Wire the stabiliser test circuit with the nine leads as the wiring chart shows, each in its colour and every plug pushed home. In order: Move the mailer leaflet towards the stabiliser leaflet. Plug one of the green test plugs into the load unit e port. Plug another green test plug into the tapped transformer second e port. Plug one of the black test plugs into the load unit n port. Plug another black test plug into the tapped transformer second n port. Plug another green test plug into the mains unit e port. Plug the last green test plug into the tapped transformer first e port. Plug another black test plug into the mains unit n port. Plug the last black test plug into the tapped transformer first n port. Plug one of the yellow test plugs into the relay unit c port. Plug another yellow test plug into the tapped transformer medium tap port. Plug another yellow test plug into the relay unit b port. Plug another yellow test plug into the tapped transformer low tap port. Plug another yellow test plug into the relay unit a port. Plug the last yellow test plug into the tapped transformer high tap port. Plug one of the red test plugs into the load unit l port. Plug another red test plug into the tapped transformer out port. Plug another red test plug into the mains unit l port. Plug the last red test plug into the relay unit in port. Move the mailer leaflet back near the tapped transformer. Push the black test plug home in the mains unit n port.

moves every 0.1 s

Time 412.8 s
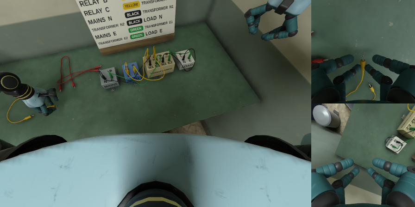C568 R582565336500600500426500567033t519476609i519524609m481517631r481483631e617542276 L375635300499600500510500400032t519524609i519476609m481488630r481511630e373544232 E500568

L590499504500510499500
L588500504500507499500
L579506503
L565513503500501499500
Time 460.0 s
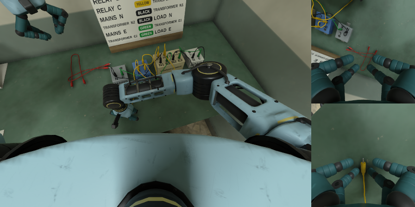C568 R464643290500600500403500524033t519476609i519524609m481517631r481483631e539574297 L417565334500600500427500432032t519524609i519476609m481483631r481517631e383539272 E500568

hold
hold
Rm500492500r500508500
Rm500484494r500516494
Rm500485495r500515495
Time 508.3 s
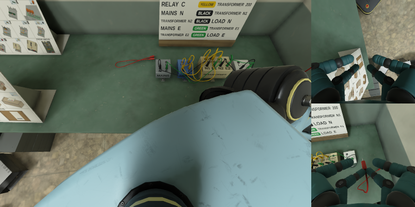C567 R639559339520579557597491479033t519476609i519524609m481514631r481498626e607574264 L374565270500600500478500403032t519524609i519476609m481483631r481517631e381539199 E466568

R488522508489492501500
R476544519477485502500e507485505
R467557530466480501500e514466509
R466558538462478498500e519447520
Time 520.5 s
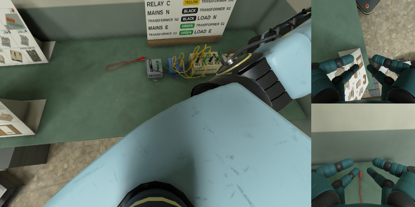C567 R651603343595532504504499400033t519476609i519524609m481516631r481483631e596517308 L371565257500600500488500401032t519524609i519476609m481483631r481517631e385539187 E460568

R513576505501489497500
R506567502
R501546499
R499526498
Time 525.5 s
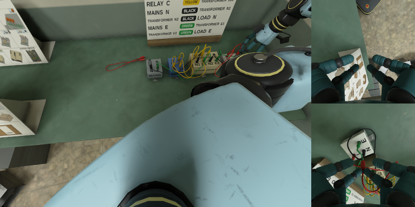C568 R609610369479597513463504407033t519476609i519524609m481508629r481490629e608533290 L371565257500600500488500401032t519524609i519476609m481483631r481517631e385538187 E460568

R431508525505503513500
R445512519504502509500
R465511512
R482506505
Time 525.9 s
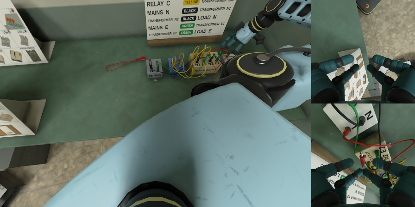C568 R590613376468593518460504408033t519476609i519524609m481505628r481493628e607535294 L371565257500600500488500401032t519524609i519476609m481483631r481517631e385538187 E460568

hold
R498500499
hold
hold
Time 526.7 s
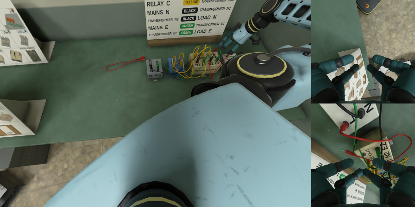C568 R588614376467593518460504409033t519476609i519524609m481505628r481493628e607536294 L371565257500600500488500401032t519524609i519476609m481483631r481517631e385538187 E460568

hold
hold
hold
hold
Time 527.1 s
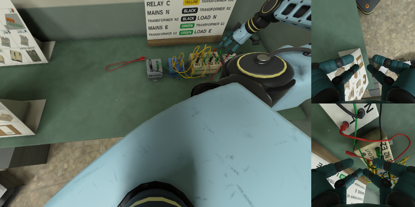C568 R588614376467593518460504409033t519476609i519524609m481505628r481493628e607536294 L371565257500600500488500401032t519524609i519476609m481483631r481517631e385538187 E460568

hold
hold
hold
hold
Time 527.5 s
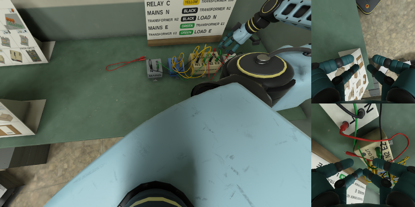C568 R588614376467593518460504409033t519476609i519524609m481505628r481493628e607536294 L371565257500600500488500401032t519524609i519476609m481483631r481517631e385538187 E460568

hold
hold
hold
hold
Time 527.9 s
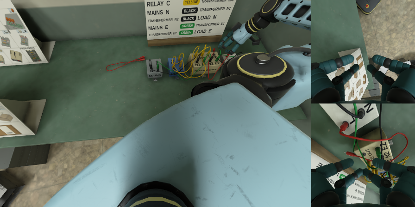C568 R588614376467593518460504409033t519476609i519524609m481505628r481493628e607536294 L371565257500600500488500401032t519524609i519476609m481483631r481517631e385538187 E460568

hold
hold
hold
hold
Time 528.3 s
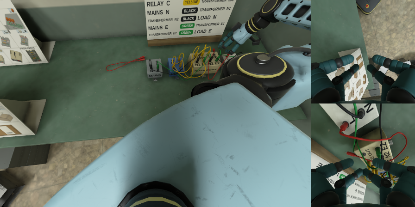C568 R588614376467593518460504409033t519476609i519524609m481505628r481493628e607536294 L371565257500600500488500401032t519524609i519476609m481483631r481517631e385538187 E460568

hold
hold
hold
hold
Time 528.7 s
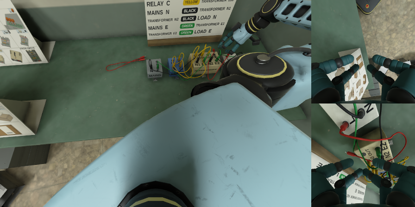C568 R588614376467593518460504409033t519476609i519524609m481505628r481493628e607536294 L371565257500600500488500401032t519524609i519476609m481483631r481517631e385538187 E460568

hold
hold
hold
hold
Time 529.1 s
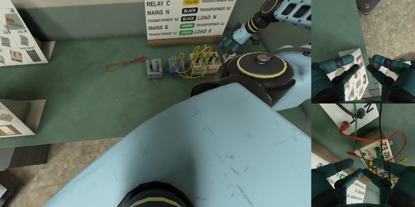C568 R588614376467593518460504409033t519476609i519524609m481505628r481493628e607536294 L371565257500600500488500401032t519524609i519476609m481483631r481517631e385538187 E460568

hold
hold
hold
hold
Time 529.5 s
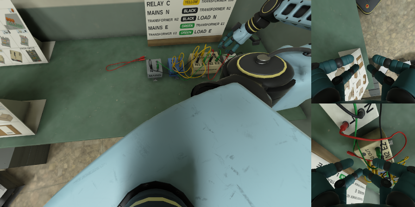C568 R588614376467593518460504409033t519476609i519524609m481505628r481493628e607536294 L371565257500600500488500401032t519524609i519476609m481483631r481517631e385538187 E460568

hold
hold
hold
hold
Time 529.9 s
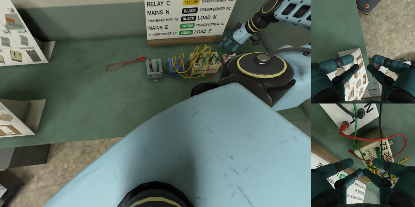C568 R588614376467593518460504409033t519476609i519524609m481505628r481493628e607536294 L371565257500600500488500401032t519524609i519476609m481483631r481517631e385538187 E460568

hold
hold
hold
hold
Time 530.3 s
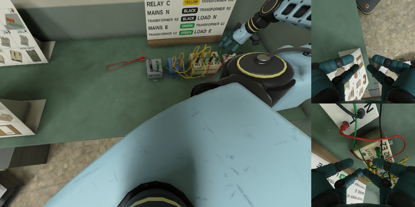C568 R588614376467593518460504409033t519476609i519524609m481505628r481493628e607536294 L371565257500600500488500401032t519524609i519476609m481483631r481517631e385538187 E460568

hold
hold
hold
hold
Rm500511503r500490503
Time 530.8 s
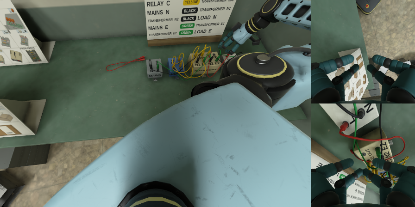C568 R588614376467593518460504409033t519476609i519524609m481505628r481493628e607536294 L371565257500600500488500401032t519524609i519476609m481483631r481517631e385538187 E460568

hold
Rm500511503
Rm500506502
hold
hold
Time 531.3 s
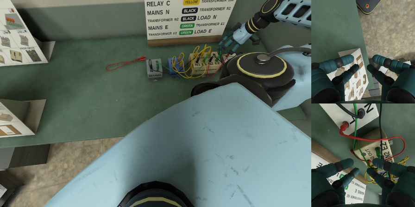C568 R588614376467593518460504409033t519476609i519524609m481516631r481483631e607536294 L371565257500600500488500401032t519524609i519476609m481483631r481517631e385538187 E460568

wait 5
R500499498
hold
hold
hold
R499481497499509499500
R498463496498519497500
R496453496497531496500
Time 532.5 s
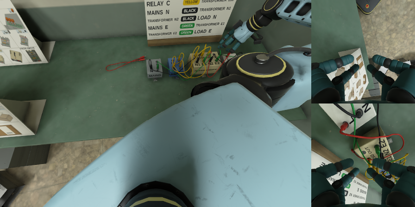C568 R588610376470593520453504412033t519476609i519524609m481517631r481483631e607533292 L371565257500600500488500401032t519524609i519476609m481483631r481517631e385538187 E460568

R493455496496540495500
R492466497495547495500
R490477499494550496500
R490487501493551497500
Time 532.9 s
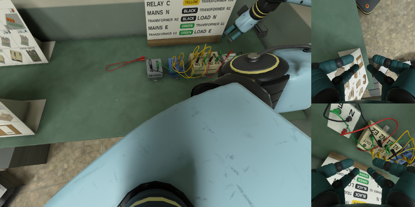C567 R586598376487596525418504443033t519476609i519524609m481517631r481483631e606523289 L371565257500600500488500401032t519524609i519476609m481483631r481517631e385539187 E460568

R490493502493551498500
R490497503492551499500
R489498504492551500500
R490498505492551501500
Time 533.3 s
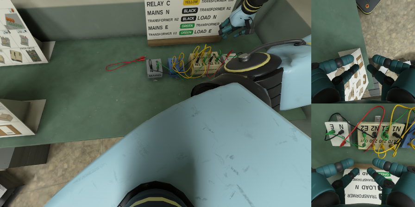C568 R583596376502598520400503494033t519476609i519524609m481517631r481483631e602518295 L371565257500600500488500401032t519524609i519476609m481483631r481517631e385538187 E460568

R490498506493551502500
R491498507493551503500
R492499508493551504500
R493498509494551505500
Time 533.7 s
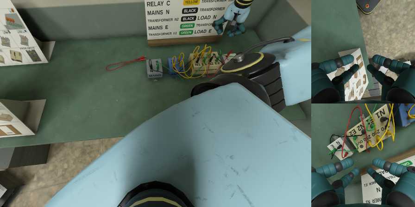C568 R580596379508599509412502548033t519476609i519524609m481517631r481483631e599519304 L371565257500600500488500401032t519524609i519476609m481483631r481517631e385538187 E460568

R493498510495551506500
R494498510496551506500e492509520
R495498510496551507500e493508517
R497498511497550507500
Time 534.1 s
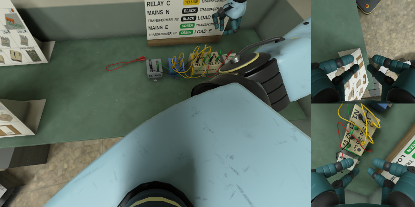C568 R578595382503600500451502587033t519476609i519524609m481517631r481483631e596522310 L371565257500600500488500401032t519524609i519476609m481483631r481517631e385538187 E460568

R498498511498550508500
R499498511500550508500
R500498511501551508500
R502498510502551508500
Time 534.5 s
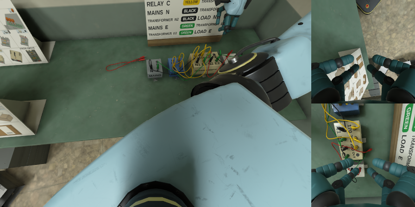C568 R577595386494600499504502600033t519476609i519524609m481517631r481483631e595524313 L371565257500600500488500401032t519524609i519476609m481483631r481517631e385538187 E460568

R502498510503551508500
R503498510504551507500
R504498509505550507500
R505498509506550506500
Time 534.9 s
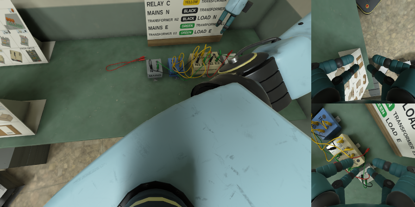C568 R578595390488599507556501583033t519476609i519524609m481517631r481483631e596523312 L371565257500600500488500401032t519524609i519476609m481483631r481517631e385538187 E460568

R505498508507550505500e498483491
R505500508508551504500e495481493
R504506508508550503500e492481497
R504526507507544503500e491490505
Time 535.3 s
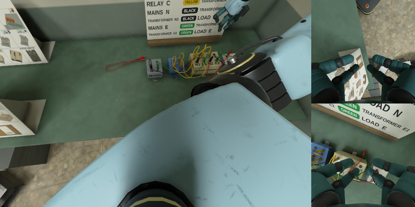C568 R580595393491597521591500541033t519476609i519524609m481517631r481483631e595517309 L371565257500600500488500401032t519524609i519476609m481483631r481517631e385538187 E460568

R503549506506537502500e491502515
R502568504505526501500
R502577502504517500500
R501572499503509500500
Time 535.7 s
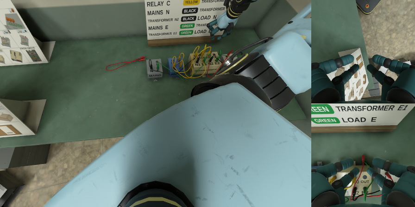C568 R581613395498596528600500508033t519476609i519524609m481517631r481483631e592520315 L371565257500600500488500401032t519524609i519476609m481483631r481517631e385539187 E460568

R501560498502505500500
R500539497501502500500
R500521497
hold
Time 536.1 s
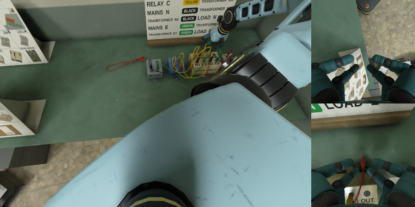C568 R581629395499596529600500503033t519476609i519524609m481517631r481483631e592529319 L371565256500600500488500401032t519524609i519476609m481483631r481517631e385538186 E460568

hold
R500500499
hold
R500500499
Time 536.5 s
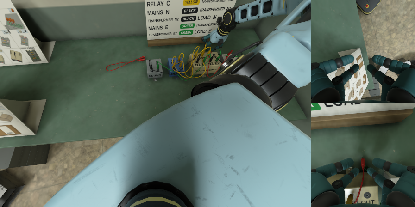C568 R581629395499596529600500503033t519476609i519524609m481517631r481483631e592529320 L371565257500600500488500401032t519524609i519476609m481483631r481517631e385539187 E460568

R500506500499500501500
R500513501497500502500
R500516502
R500515502
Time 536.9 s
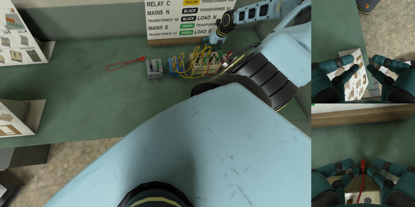C568 R581633396497596527600502503033t519476609i519524609m481517631r481483631e592533321 L371565257500600500488500401032t519524609i519476609m481483631r481517631e385539187 E460568

R500510501
hold
hold
hold
hold
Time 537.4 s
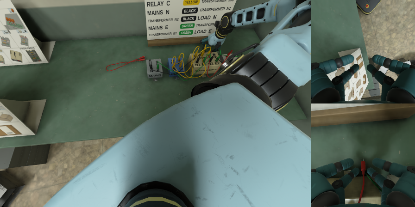C568 R581635396497596527600502503033t519476609i519524609m481517631r481483631e592535321 L371565257500600500488500401032t519524609i519476609m481483631r481517631e385539187 E460568

hold
Rm500483494r500516494
Rm500483493r500517493
Rm500483493r500517493
Rm500484491r500516491
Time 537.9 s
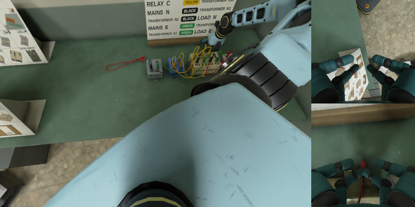C568 R581635396497596527600502503033t519476609i519524609m481505627r481495627e592535321 L371565257500600500488500401032t519524609i519476609m481483631r481517631e385539187 E460568

Rm500485491r500515491
hold
Rm500486491
hold
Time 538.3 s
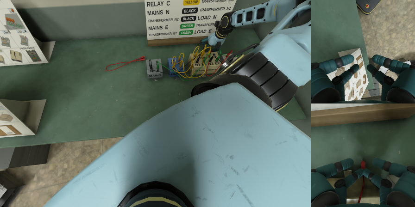C568 R581635396497596527600502503033t519476609i519524609m481505627r481495627e592535321 L371565257500600500488500401032t519524609i519476609m481483631r481517631e385539187 E460568

Rr500515491
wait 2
Rm500511504r500488504
hold
Rr500489504
hold
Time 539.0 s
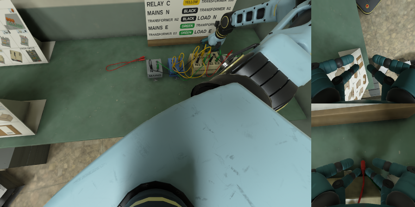C568 R581635396497596527600502503033t519476609i519524609m481514630r481486630e592535321 L371565257500600500488500401032t519524609i519476609m481483631r481517631e385539187 E460568

Rm500503501
hold
hold
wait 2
R500501497506500500500
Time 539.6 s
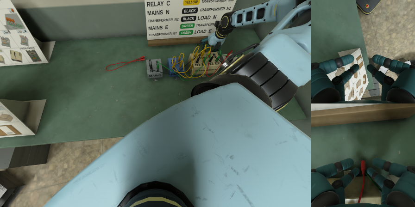C568 R581635396497596527600502503033t519476609i519524609m481516631r481484631e592535321 L371565257500600500488500401032t519524609i519476609m481483631r481517631e385539187 E460568

R500502495511500501500
R500502495511500501500
hold
hold
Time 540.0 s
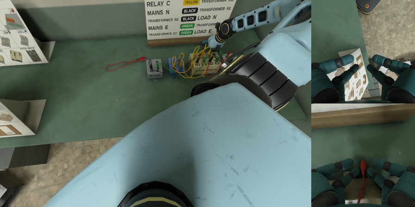C568 R581636396497593536600502504033t519476609i519524609m481516631r481484631e592532321 L371565257500600500488500401032t519524609i519476609m481483631r481517631e385539187 E460568

hold
R500500498
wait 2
Rm500492500r500508500
R500499499m500483493r500517493
